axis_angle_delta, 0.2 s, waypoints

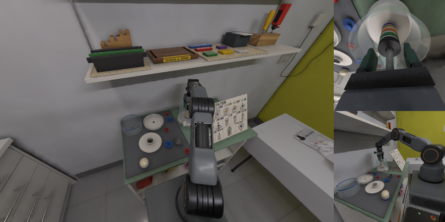R 605 -263 170, -2 -1 -100, -1 -100 1, 65. Base. Camera 19 138 744, 69 -25 -68, -33 -94 0

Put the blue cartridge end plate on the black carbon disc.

position: 0.0 0.0 3.8; rotation: -0.43 -0.90 0.08 0.1; gripper: 7.4
base: 0.0 0.0 0.0
